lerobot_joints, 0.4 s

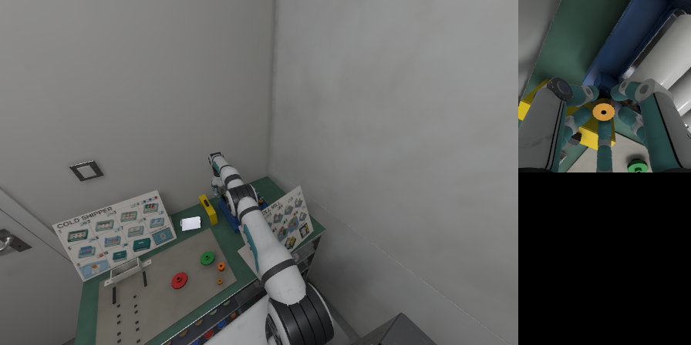R joints 8 76 28 0 76 -167, 808 -108 145, 0 0 -100, -93 36 0, 36, tips 0 -26 146, 24 -8 146, 15 21 146, -16 21 146, -24 -8 147. Torso joints 745. Base. Camera 17 138 906, 67 -44 -60, -55 -83 0
{"j1.pos": 8.3, "j2.pos": 76.0, "j3.pos": 28.1, "j4.pos": -0.1, "j5.pos": 75.9, "j6.pos": -167.3, "grip.pos": 23, "thumb_x.pos": 0.0, "thumb_y.pos": -25.5, "thumb_z.pos": 146.2, "index_x.pos": 24.4, "index_y.pos": -8.0, "index_z.pos": 146.1, "middle_x.pos": 15.0, "middle_y.pos": 21.1, "middle_z.pos": 146.2, "ring_x.pos": -15.5, "ring_y.pos": 21.0, "ring_z.pos": 146.3, "little_x.pos": -24.5, "little_y.pos": -7.9, "little_z.pos": 146.5, "t1.pos": 744.7, "forward.pos": 0.0, "left.pos": 0.0, "turn_left.pos": 0.0}

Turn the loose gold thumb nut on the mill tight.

{"j1.pos": 8.2, "j2.pos": 75.8, "j3.pos": 28.4, "j4.pos": -0.1, "j5.pos": 75.8, "j6.pos": -167.1, "grip.pos": 11, "thumb_x.pos": 0.0, "thumb_y.pos": -17.8, "thumb_z.pos": 146.2, "index_x.pos": 16.8, "index_y.pos": -5.5, "index_z.pos": 146.1, "middle_x.pos": 11.0, "middle_y.pos": 14.5, "middle_z.pos": 146.2, "ring_x.pos": -10.4, "ring_y.pos": 14.4, "ring_z.pos": 146.3, "little_x.pos": -16.8, "little_y.pos": -5.3, "little_z.pos": 146.5, "t1.pos": 744.7, "forward.pos": 0.0, "left.pos": 0.1, "turn_left.pos": 0.0}
